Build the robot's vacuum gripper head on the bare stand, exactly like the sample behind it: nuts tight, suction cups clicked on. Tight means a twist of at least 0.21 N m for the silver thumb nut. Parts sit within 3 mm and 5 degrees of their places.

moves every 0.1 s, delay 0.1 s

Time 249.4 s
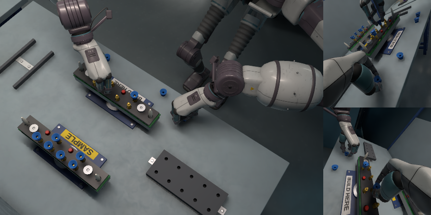C563 R454731391500600494537494407007t523539653i524578654m509556578e411691525 L523757377500600500594500533010t521465653i523422655m509445593e663700372

Lt501491498i501507498m500500496
Rt500506499i501494499 Lm500500496
Rt500502500i500498500 Li500507498m500500496
Rt500499500i500501500 Lm500500496
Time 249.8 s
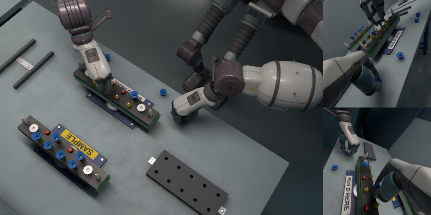C563 R454731391501600494537494407007t522539653i524578655m509556578e411691525 L523757377500600500594500533007t521463652i524425654m509446588e663700372

Lm500500496
Rt500499500i500501500
Rt500499500i500501500 Lm500500496
Rt500497500i499503500
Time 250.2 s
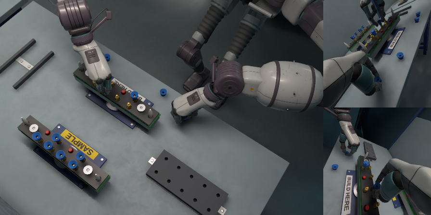C563 R454732391501600494537495407009t522538653i523579655m509556578e411691525 L523757377500600500594500533007t521463652i524425654m509446583e663700372

Rt500495500i499505500m500499504
Rm500498508 Lt501492498m500499498
Rt500496500m500499511
Rt499498500m500499509
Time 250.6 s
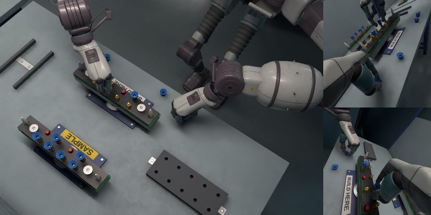C563 R454731391501600494537494407015t522534653i523584655m509554582e411691525 L523757377500600500594500533007t521463652i524425654m509446580e663700372

Rm499500506
R500499500
R500494499502500500500m500501502
R501488499503500500500t500502500i500498500m500501502
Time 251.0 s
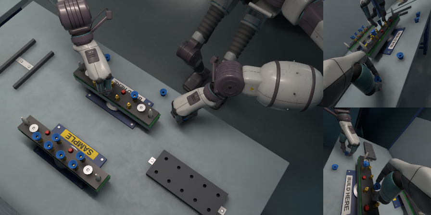C563 R454731391501600494537495407017t521532653i523585655m508554591e411691525 L523757377500600500594500533007t521462652i524425654m509445579e663700372

R501485499504500501500t500505500i501494500
R500487499504500501500t500508500i501491500e503488492
R500491499t500510500i501489500e503490495
Rt500509500i501495500
